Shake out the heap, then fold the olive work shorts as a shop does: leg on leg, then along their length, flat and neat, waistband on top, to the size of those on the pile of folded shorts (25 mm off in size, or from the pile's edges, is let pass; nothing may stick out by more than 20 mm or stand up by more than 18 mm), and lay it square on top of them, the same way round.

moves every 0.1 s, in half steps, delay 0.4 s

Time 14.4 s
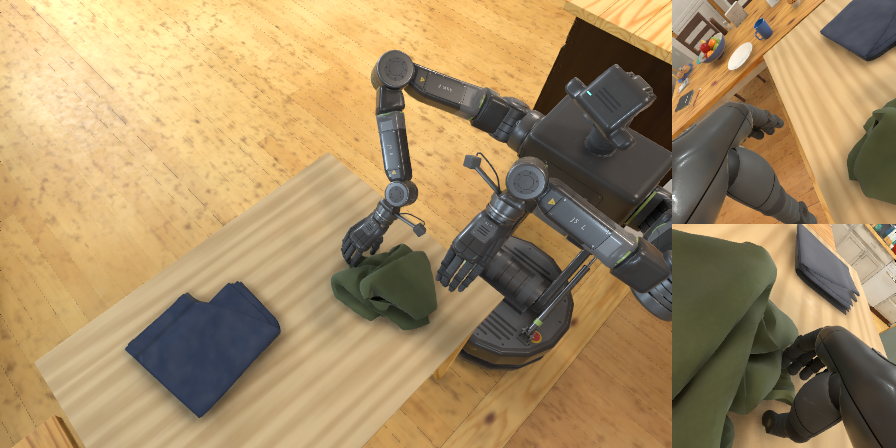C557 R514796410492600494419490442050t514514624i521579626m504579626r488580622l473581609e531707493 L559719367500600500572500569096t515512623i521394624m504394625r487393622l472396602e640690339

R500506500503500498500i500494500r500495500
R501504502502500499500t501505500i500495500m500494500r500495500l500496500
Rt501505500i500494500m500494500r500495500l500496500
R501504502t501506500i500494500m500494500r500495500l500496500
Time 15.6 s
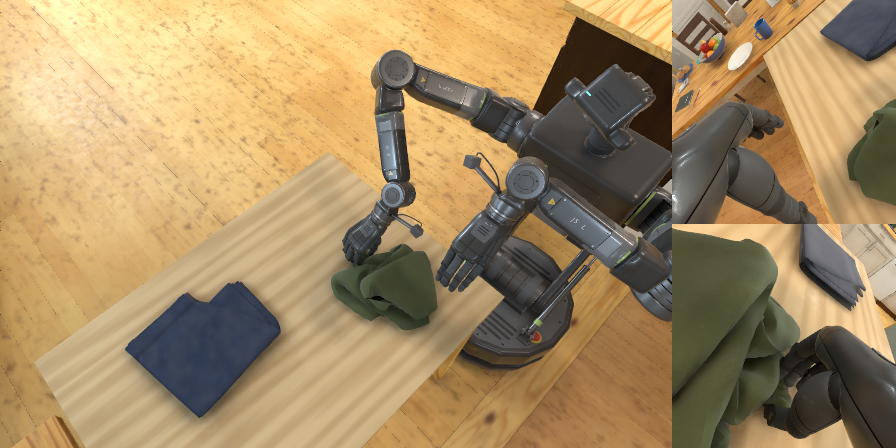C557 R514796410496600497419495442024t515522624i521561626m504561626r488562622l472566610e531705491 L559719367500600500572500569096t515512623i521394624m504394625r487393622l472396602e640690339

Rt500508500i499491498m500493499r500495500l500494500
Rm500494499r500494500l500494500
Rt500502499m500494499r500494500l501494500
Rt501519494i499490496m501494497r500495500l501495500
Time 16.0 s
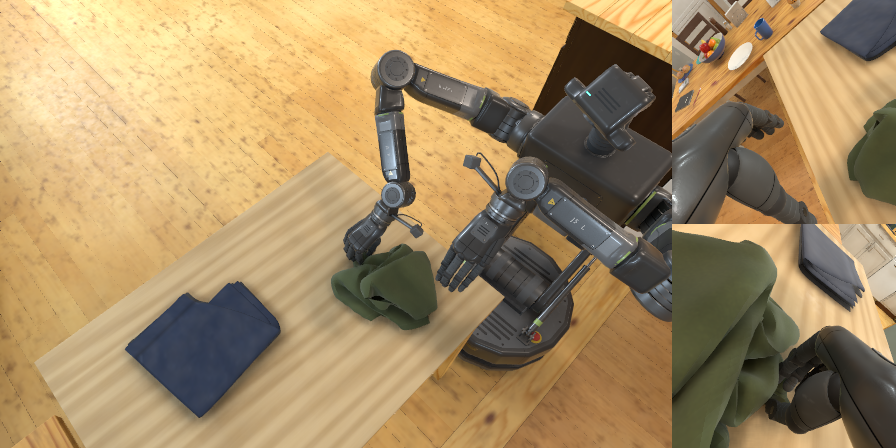C557 R513796410496600497419494442013t515527625i522555627m504555626r488556622l472559610e531705492 L559719367500600500572500569096t515512623i521394624m504394625r487393622l472396602e640690339

Rt503535485i498481491m501490495
Rt505545476i497476487m501487493
hold
R502502503i497475486
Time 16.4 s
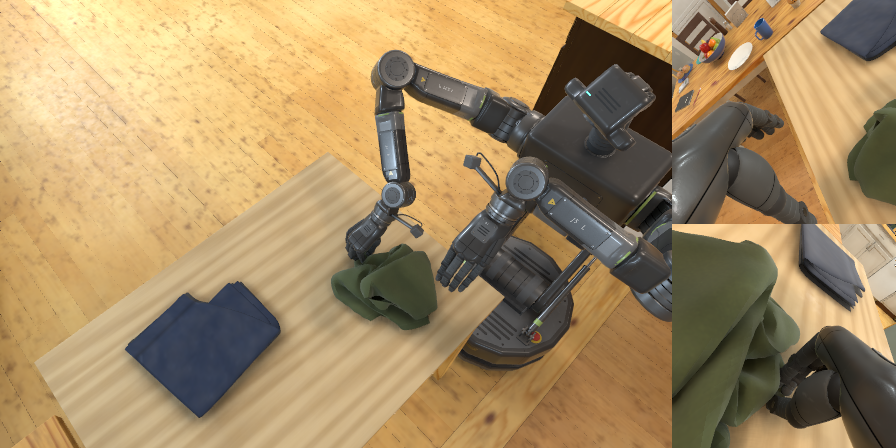C557 R514796410496600497419495442005t516530625i521549625m504550626r488549622l472551610e531705491 L559719367500600500572500569096t515512623i521394624m504394625r487393622l472396602e640690339

R502496503502500499500i496474486m500487493
R502490503
R502482503
R503476505t505542476
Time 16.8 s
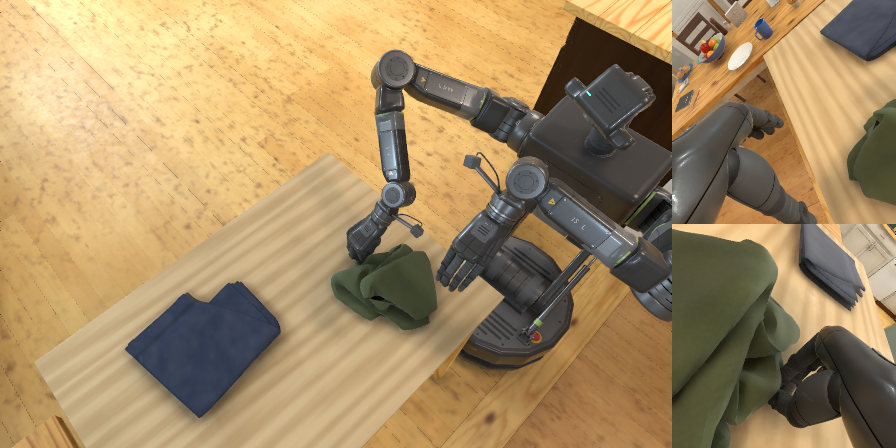C557 R514796410496600497419495442000t516535624i521550625m505549625r488547622l473549610e531705492 L559719367500600500572500569096t515512623i521394624m504394625r487393622l472396602e640690339

R503472505498500504500
R501474506496500505500
R500474504496500505500t505543476m500487493
R501476506498500504500
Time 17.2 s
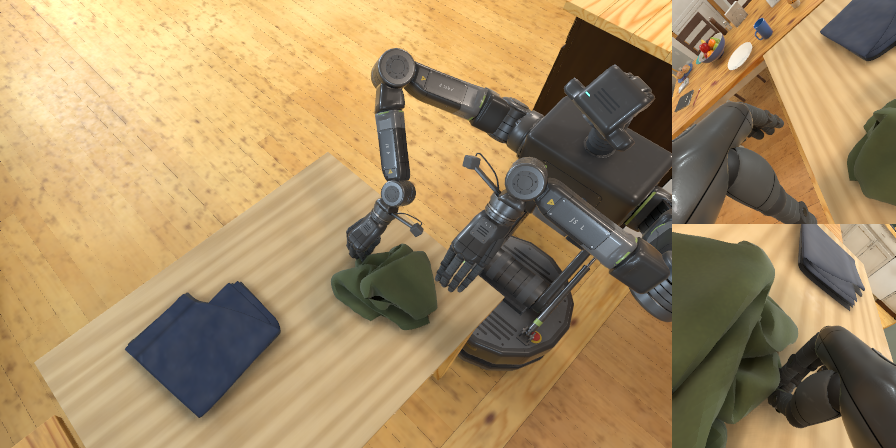C557 R514794410496600498419496442000t516535624i522550625m505548625r488547622l473549610e532703493 L559719367500600500572500569096t515512623i521394624m504394625r487393622l472396602e640690339

R501474506499500505500m500486492
R502474508497500506500m501486492
R501474506497500506500
R501480506498500504500
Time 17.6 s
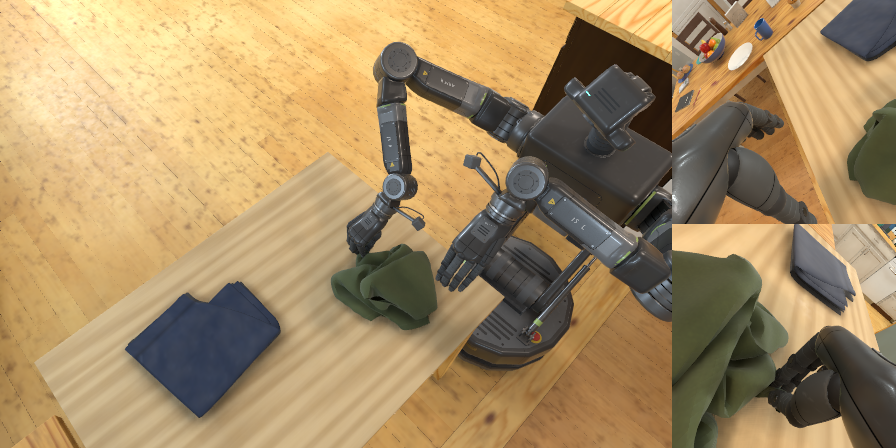C557 R513789411494600495419492442000t516536624i522550626m505548626r488547622l473549610e533703497 L559719367500600500572500569096t515512623i521394624m504394625r487393622l472396602e640690339

R500482504498500504500
R500488504
hold
hold
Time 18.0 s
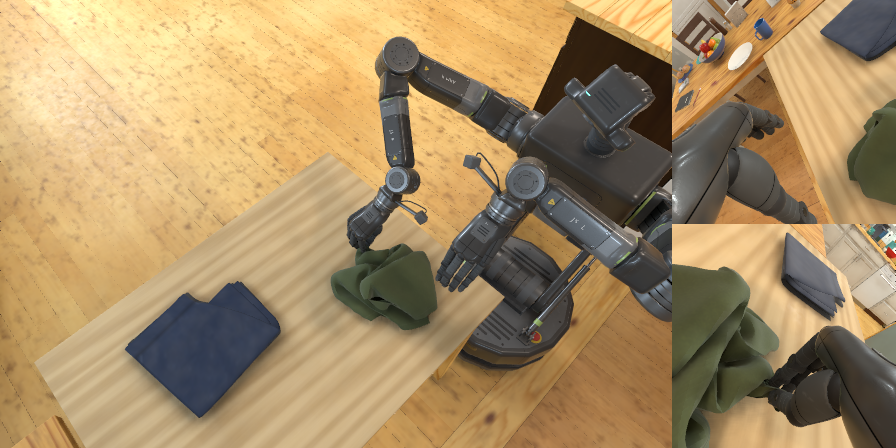C557 R513784413490599493419488442000t516536624i522550626m504548626r488547622l473549610e535702501 L559719367500600500572500569096t515512623i521394624m504394625r487393622l472396602e640690339

hold
R503482498498498501500
R503464498498496504500
R502446496496494505500
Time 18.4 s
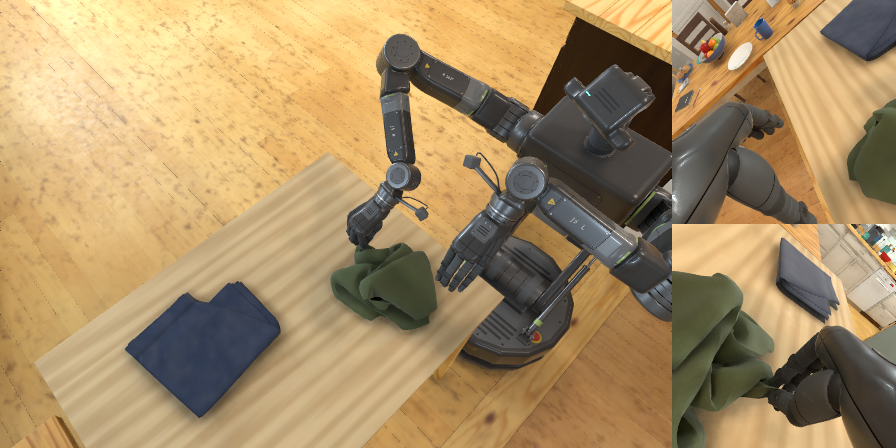C557 R513783413489599492419486443000t516536624i522550626m504548626r488547622l473549610e535703502 L559719367500600500572500569096t515512623i521394624m504394625r487393622l472396602e640690339

R502438496496492505500
R501434495496492505500
R501434495497492506500
R501434493495492507500
R499432494494490506500
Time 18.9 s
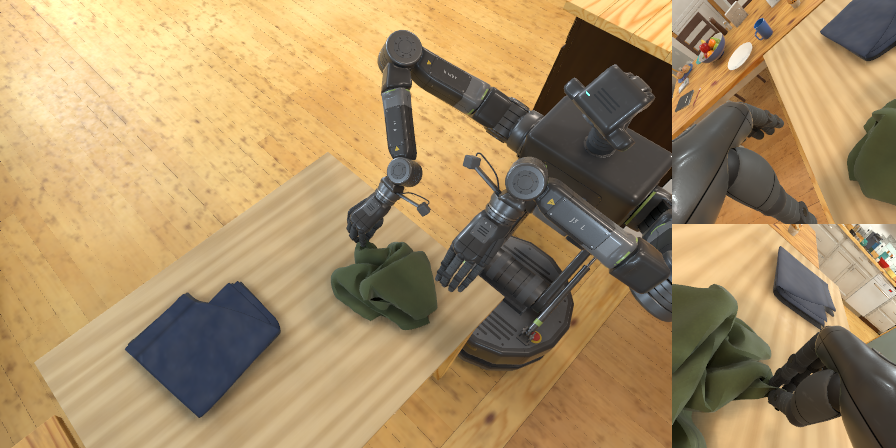C557 R513774413486598489422483440000t516536624i522550626m504548626r488547622l473549610e538700506 L559719367500600500572500569096t515512623i521394624m504394625r487393622l472396602e640690339

R499432494496492505500
R497432495496492505500
R499434494493492508500
R497432495491492508500
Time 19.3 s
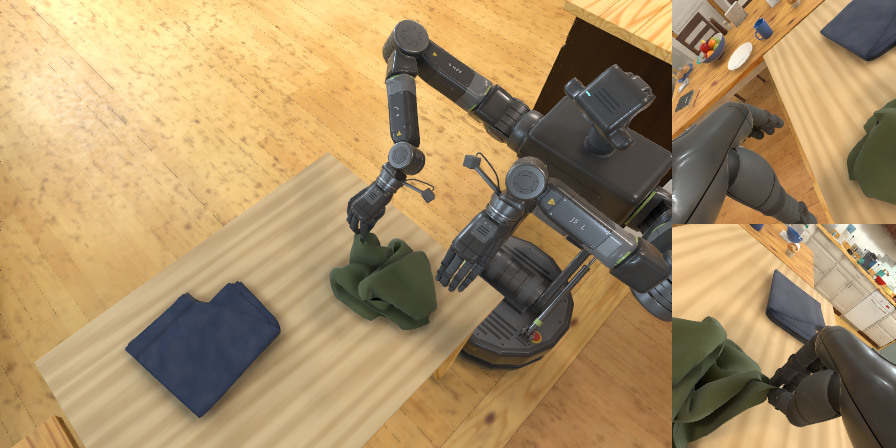C557 R512762411483598486426478437000t516536624i522550626m504548626r488547622l473549610e541697511 L559719367500600500572500569096t515512623i521394624m504394625r487393622l472396602e640690339

R497432495491494508500
R494432494491494508500
R496434493492494509500
R493434492490494510500
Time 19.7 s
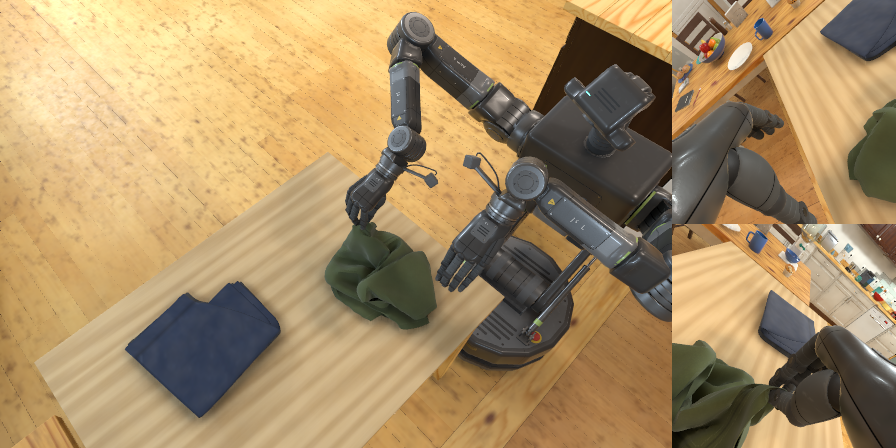C557 R511749410480596481431472433000t516536624i522550626m504548626r488547622l473549610e544695514 L559719367500600500572500569096t515512623i521394624m504394625r487393622l472396602e640690339

R493434492489494509500
R493434492489494509500
R493434492491494508500
R495434491492494509500
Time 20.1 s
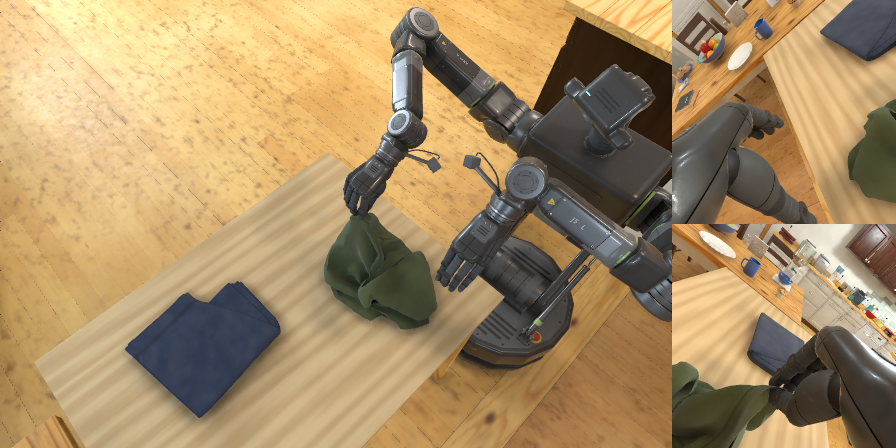C557 R510736409476593474436464432000t516536624i522550626m504547626r488547622l473549610e546694517 L559719367500600500572500569096t515512623i521394624m504394625r487393622l472396602e640690339

R493432492490494510500
R495432491490492510500
R493434492489494509500
R493434492489494509500
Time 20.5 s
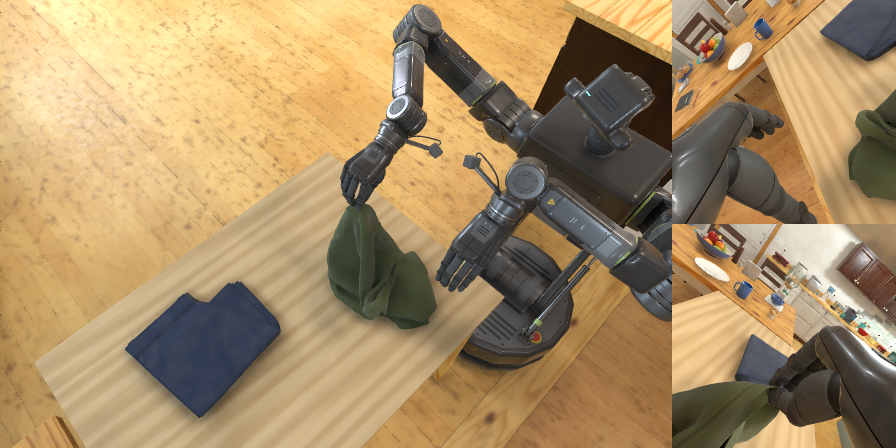C557 R507722406471589465442455433000t516536624i522550626m504547626r488547622l473549610e548693518 L559719367500600500572500569096t515512623i521394624m504394625r487393622l472396602e640690339

R496434493491494508500
R497434495492494509500
R497432495489494509500t505542476
R497432495489496509500
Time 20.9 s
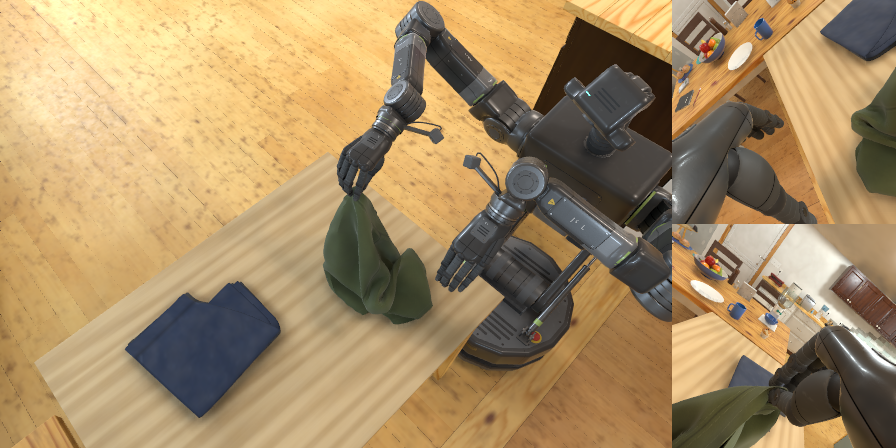C557 R505708404467584457448446434000t516537624i522550626m504547626r488547622l473549610e549691518 L559719367500600500572500569096t515512623i521394624m504394625r487393622l472396602e640690339

R497432495488496507500
R497432495489496509500e499496494
R498434497489496509500
R498436497488496507500
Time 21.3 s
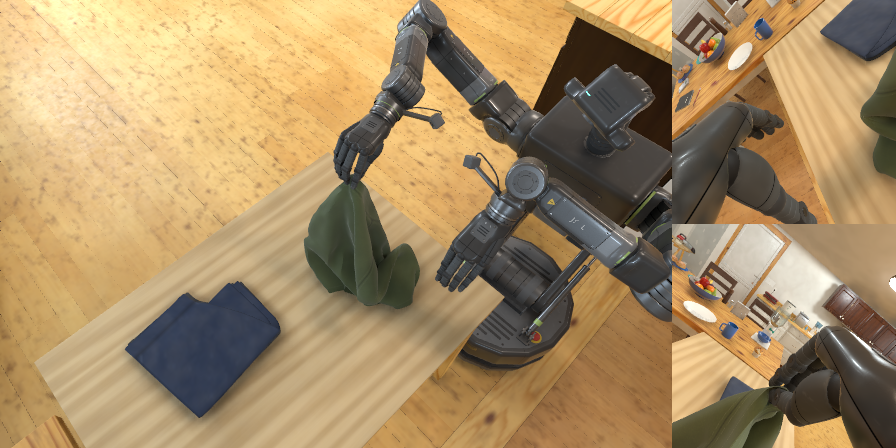C557 R504697403465580451453440435000t516537624i522551626m504547626r488547622l473549610e550689517 L559719367500600500572500569096t515512623i521394624m504394625r487393622l472396602e640690339

R498434497488496507500
R498432497489496509500
R500432496489496509500
R500434496491494508500
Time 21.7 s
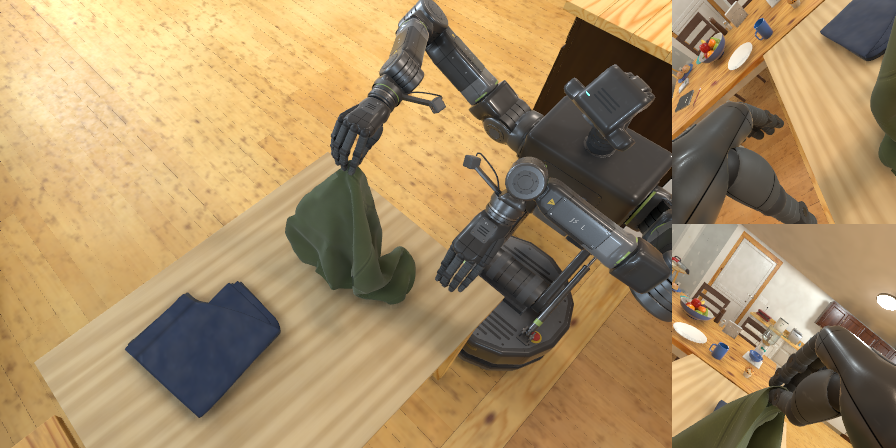C557 R502684402462574444458433439000t516537624i522551626m504547626r488547622l473549610e550687516 L559719367500600500572500569096t515512623i521394624m504394625r487393622l472396602e640690339

R501446497491496505500
R501462497493498504500
R502480499
R503490501
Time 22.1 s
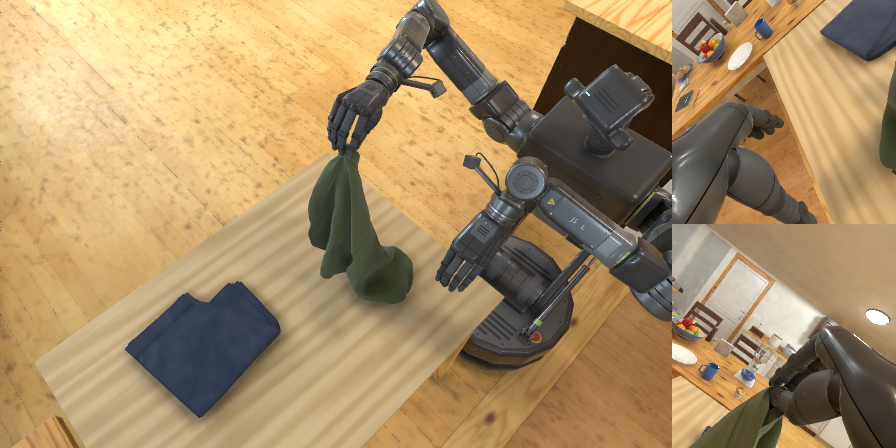C557 R501671401460567438464426443000t516537624i522551626m504547626r488547622l473549610e551685514 L559719367500600500572500569096t515512623i521394624m504394625r487393622l472396602e640690339

hold
hold
hold
hold
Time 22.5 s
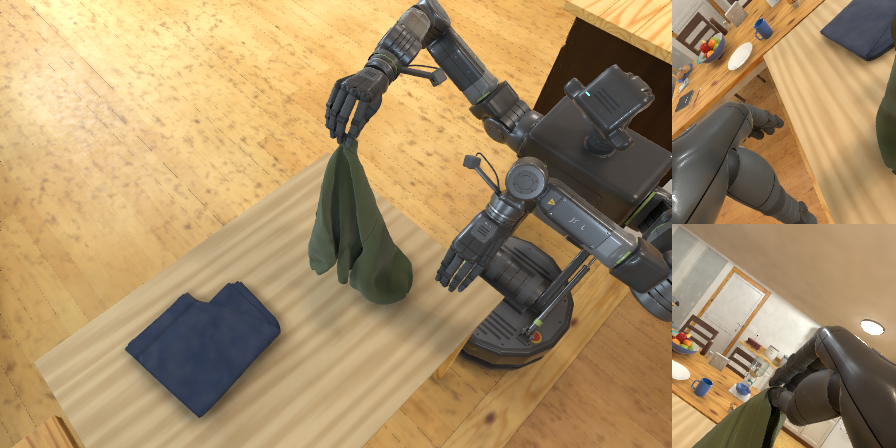C557 R501664400460564435466423445000t516537624i522551626m504547626r488547622l473549610e551684513 L559719367500600500572500569096t515512623i521394624m504394625r487393622l472396602e640690339

hold
R506496499
hold
hold
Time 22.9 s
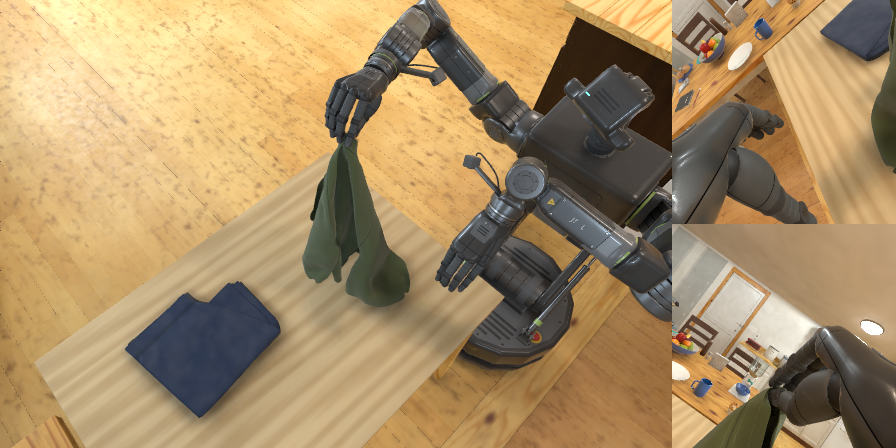C557 R500664400460564435466423445000t516537624i522551626m504547626r488547622l473549610e551684513 L559719367500600500572500569096t515512623i521394624m504394625r487393622l472396602e640690339

hold
hold
hold
hold
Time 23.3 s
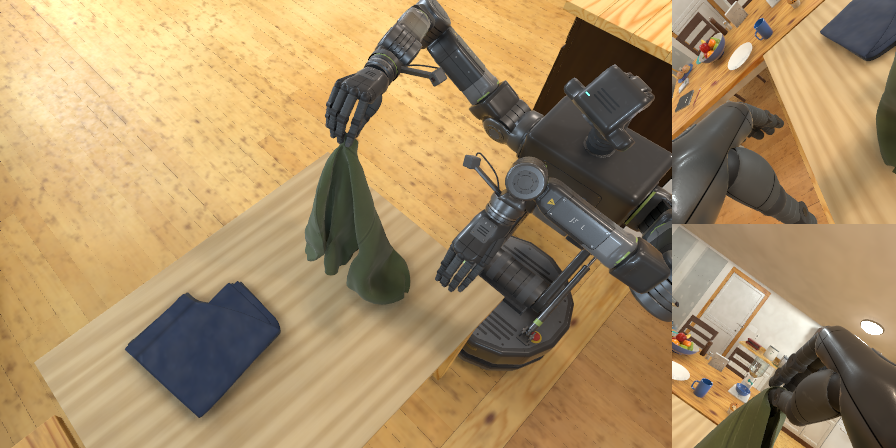C557 R501664400460564435466423445000t516537624i522551626m504547626r488547622l473549610e551684513 L559719367500600500572500569096t515512623i521394624m504394625r487393622l472396602e640690339

hold
hold
hold
hold
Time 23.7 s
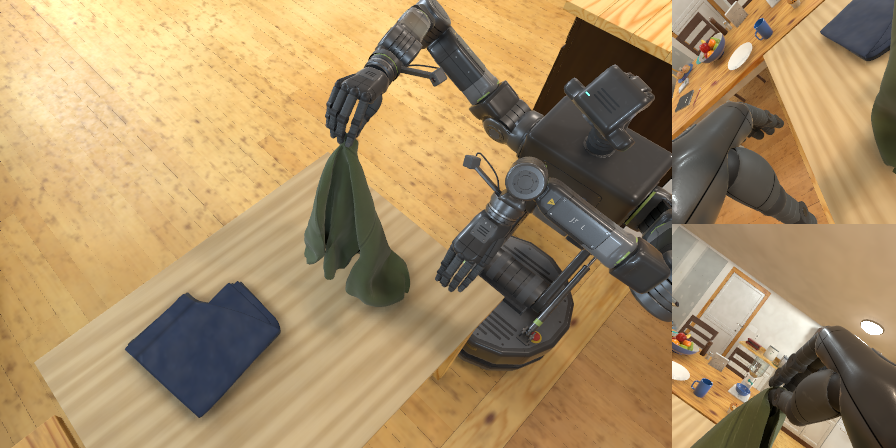C557 R501664400460564435466423445000t516537624i522551626m504547626r488547622l473549610e551684513 L559719367500600500572500569096t515512623i521394624m504394625r487393622l472396602e640690339

hold
hold
hold
hold
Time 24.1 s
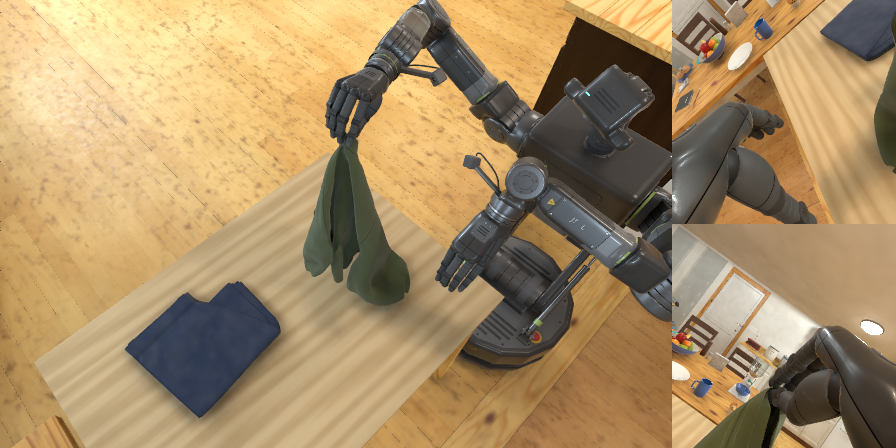C557 R501664400460564435466423445000t516537624i522551626m504547626r488547622l473549610e551684513 L559719367500600500572500569096t515512623i521394624m504394625r487393622l472396602e640690339

hold
hold
hold
hold
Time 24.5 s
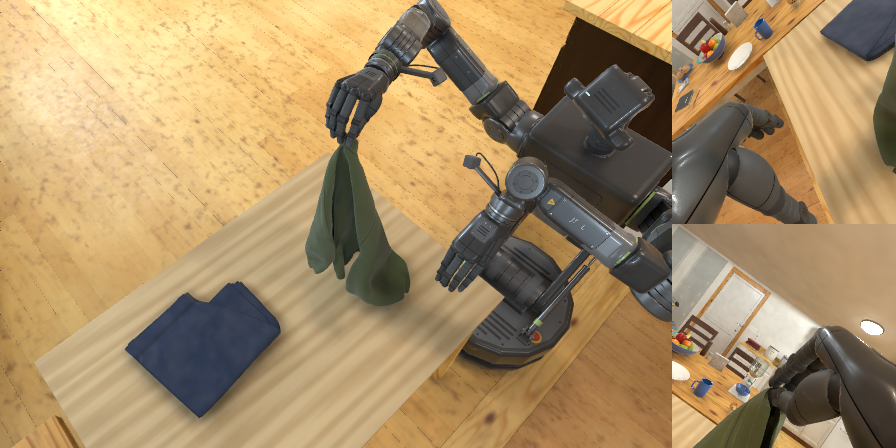C557 R501664400460564435466423445000t516537624i522551626m504547626r488547622l473549610e551684513 L559719367500600500572500569096t515512623i521394624m504394625r487393622l472396602e640690339

hold
hold
hold
hold
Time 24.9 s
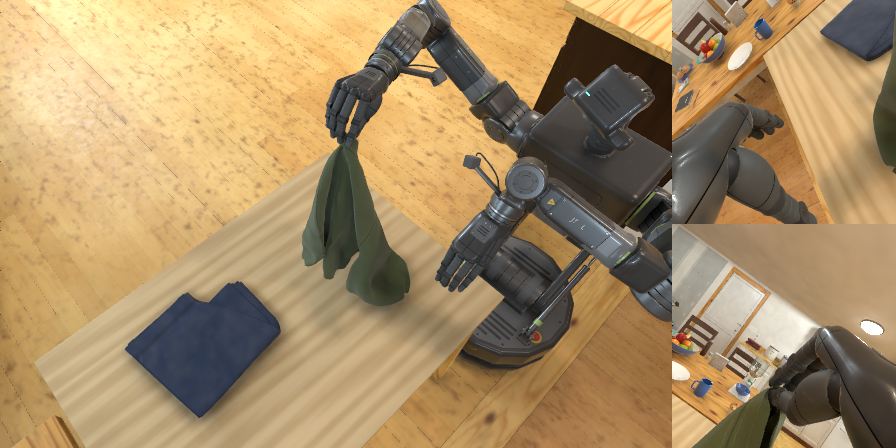C557 R501664400460564435466423445000t516537624i522551626m504547626r488547622l473549610e551684513 L559719367500600500572500569096t515512623i521394624m504394625r487393622l472396602e640690339

hold
hold
hold
hold
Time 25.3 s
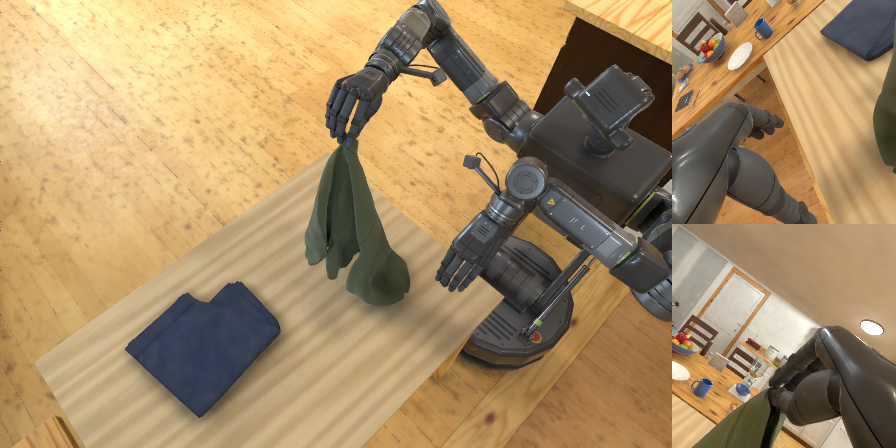C557 R501664400460564435466423445000t516537624i522551626m504547626r488547622l473549610e551684513 L559719367500600500572500569096t515512623i521394624m504394625r487393622l472396602e640690339

hold
hold
hold
hold
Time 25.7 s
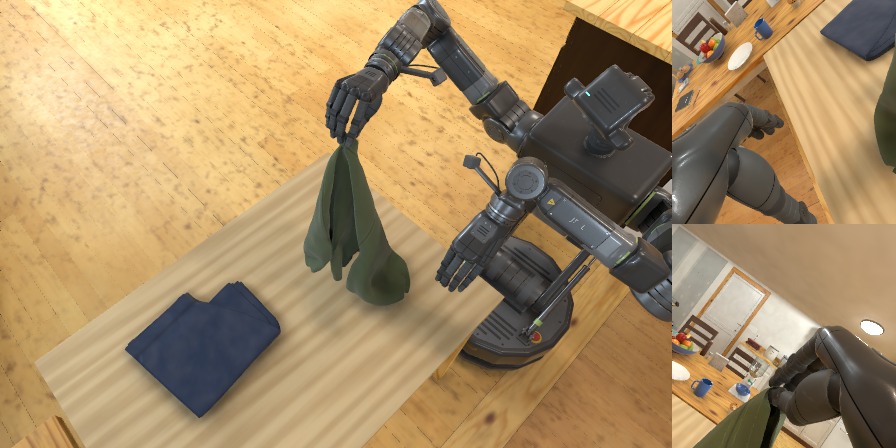C557 R501664400460564435466423445000t516537624i522551626m504547626r488547622l473549610e551684513 L559719367500600500572500569096t515512623i521394624m504394625r487393622l472396602e640690339

hold
hold
hold
hold
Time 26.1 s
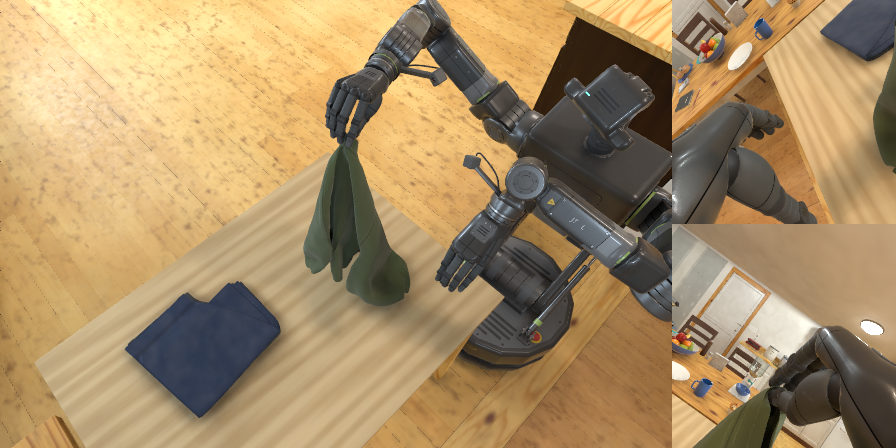C557 R501664400460564435466423445000t516537624i522551626m504547626r488547622l473549610e551684513 L559719367500600500572500569096t515512623i521394624m504394625r487393622l472396602e640690339

hold
hold
hold
hold
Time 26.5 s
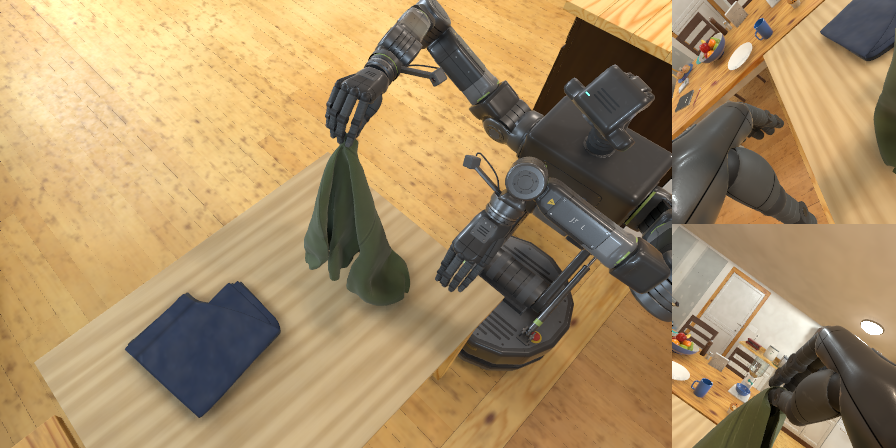C557 R501664400460564435466423445000t516537624i522551626m504547626r488547622l473549610e551684513 L559719367500600500572500569096t515512623i521394624m504394625r487393622l472396602e640690339

hold
hold
hold
hold
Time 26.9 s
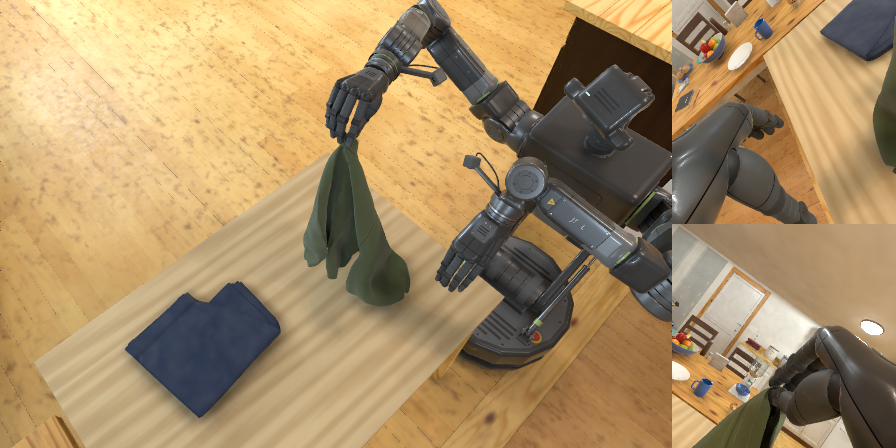C557 R501664400460564435466423445000t516537624i522551626m504547626r488547622l473549610e551684513 L559719367500600500572500569096t515512623i521394624m504394625r487393622l472396602e640690339

hold
hold
hold
hold
hold
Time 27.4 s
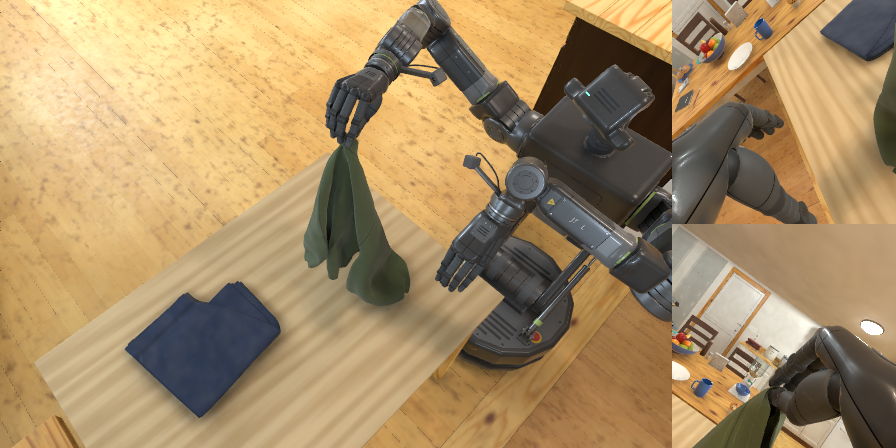C557 R501664400460564435466423445000t516537624i522551626m504547626r488547622l473549610e551684513 L559719367500600500572500569096t515512623i521394624m504394625r487393622l472396602e640690339

hold
hold
hold
hold
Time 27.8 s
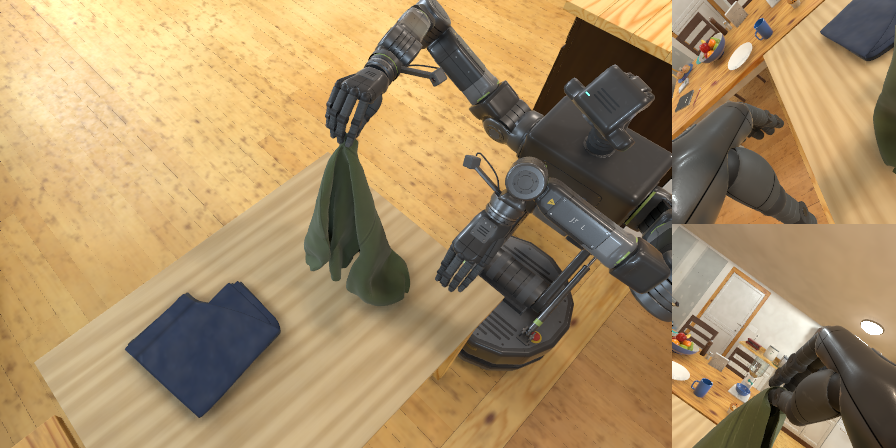C557 R501664400460564435466423445000t516537624i522551626m504547626r488547622l473549610e551684513 L559719367500600500572500569096t515512623i521394624m504394625r487393622l472396602e640690339

hold
hold
hold
hold
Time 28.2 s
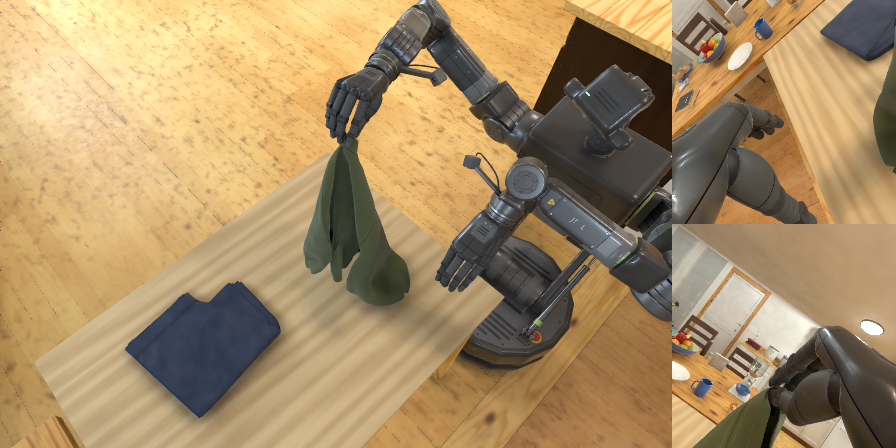C557 R501664400460564435466423445000t516537624i522551626m504547626r488547622l473549610e551684513 L559719367500600500572500569096t515512623i521394624m504394625r487393622l472396602e640690339

hold
hold
hold
hold
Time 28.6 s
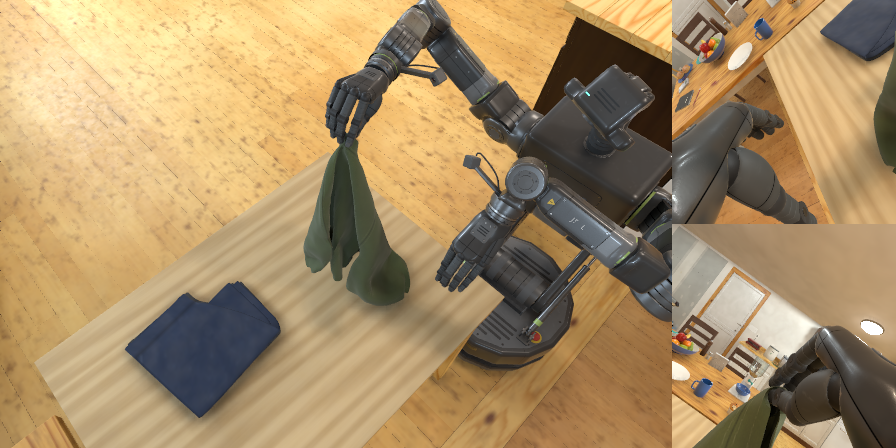C557 R501664400460564435466423445000t516537624i522551626m504547626r488547622l473549610e551684513 L559719367500600500572500569096t515512623i521394624m504394625r487393622l472396602e640690339

hold
hold
hold
hold
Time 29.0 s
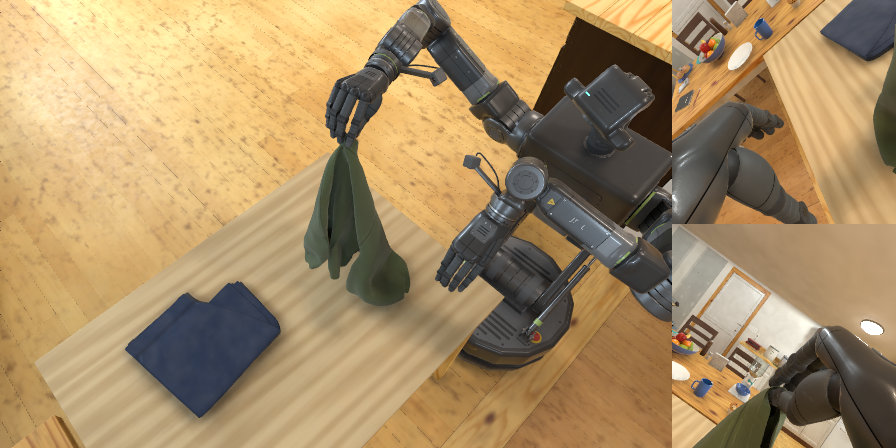C557 R501664400460564435466423445000t516537624i522551626m504547626r488547622l473549610e551684513 L559719367500600500572500569096t515512623i521394624m504394625r487393622l472396602e640690339

hold
hold
R505494501 L504494500
R508484502e504490502 L505486501e493504499
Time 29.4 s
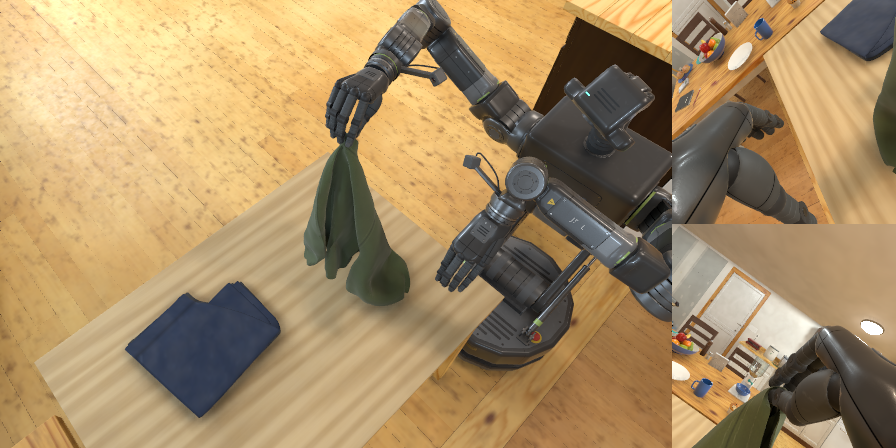C557 R501664400460564435466423445000t516537624i522551626m504547626r488547622l473549610e551684513 L559719367500600500572500569096t515512623i521394624m504394625r487393622l472396602e640690339

R509468504e507472505 L506470503e489502501
R510454506499500503500e513452506 L506456503499500503500e490492506
R507444505e514442504 L506446503e492484509
R506438503e513438499 L505440501e492478514
R504440500e511440496 L503444501e493474516
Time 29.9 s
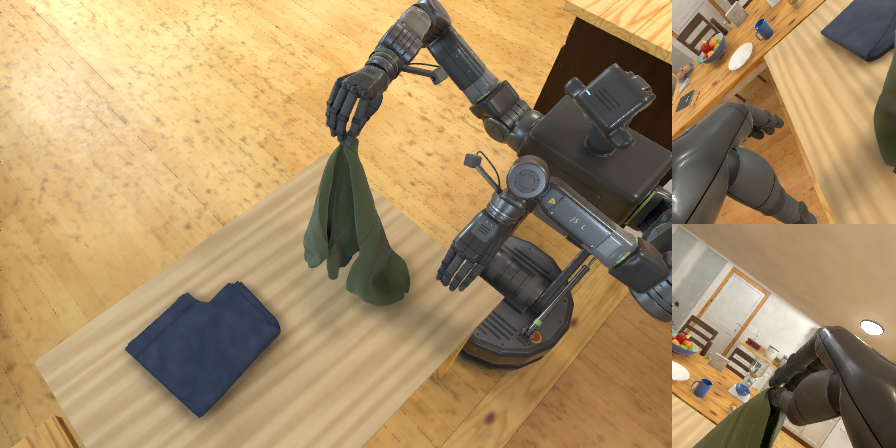C557 R501662401460564435466423445000t516537624i522551626m504547626r488547622l473549610e552681513 L559716367500600500572500569096t515512623i521394624m504394625r487393622l472396602e639690339

R503450498e508448498 L501454497e496474514
R501458497e507452501 L502460499e497474511
R502458499e505452501 L502458499e497472511
R503452501e507450501 L503454501e498470513
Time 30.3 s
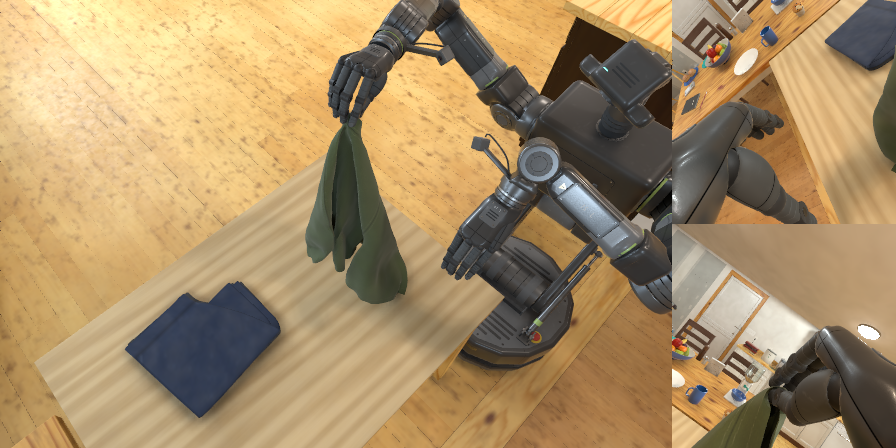C557 R502650402459564434467423446000t516537624i522551626m504547626r488547622l473549610e555669513 L560705367499600500572501569096t515512623i521394624m504394625r487393622l472396602e638686341

R504454500e504452500 L504456500e497470511
R503456498e503452498 L504456500e497472511
R503456498e503452498 L503458498e495472512
R502456499e503454498 L501458497e494474510
